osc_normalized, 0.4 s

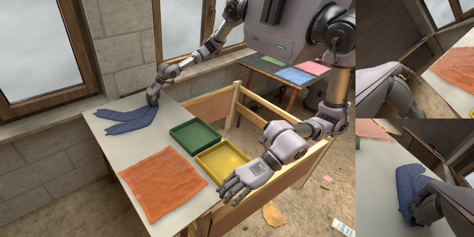R 378 -480 26, 0 0 -100, 99 17 0, 0, tips 14 49 119, 21 57 125, 5 60 125, -12 57 122, -30 57 110. L 423 279 160, 26 -6 -96, -96 11 -26, 96, tips 15 12 123, 26 -105 124, 5 -106 125, -16 -106 122, -40 -102 103. Base. Camera 767 511 759, -38 -68 -63, -87 49 0

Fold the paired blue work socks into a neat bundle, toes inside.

[0.000, 0.000, 0.000, 0.000, 0.000, 0.000, 0.50, 0.001, -0.035, 0.003, -0.003, 0.021, 0.007, 0.000, 0.018, 0.008, -0.002, 0.030, 0.003, -0.002, 0.006, -0.009, 0.000, 0.000, 0.000, 0.000, 0.000, 0.000, -1.00, 0.000, 0.000, 0.000, 0.000, 0.000, 0.000, 0.000, 0.000, 0.000, 0.000, 0.000, 0.000, 0.000, 0.000, 0.000, 0.000, 0.000, 0.000]
